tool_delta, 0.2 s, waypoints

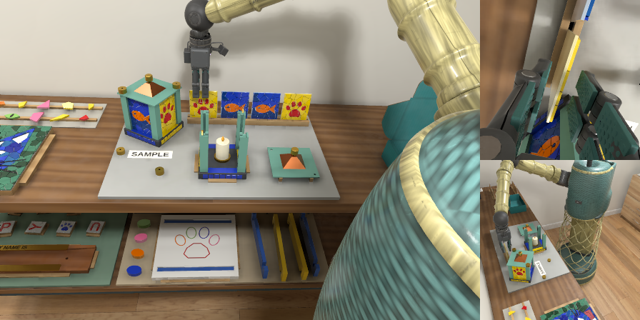R -92 525 978, 0 100 0, 6 0 -100, 30. Camera 1512, 4 64 77, 100 -7 0

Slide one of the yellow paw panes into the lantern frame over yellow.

R500499513500500500470
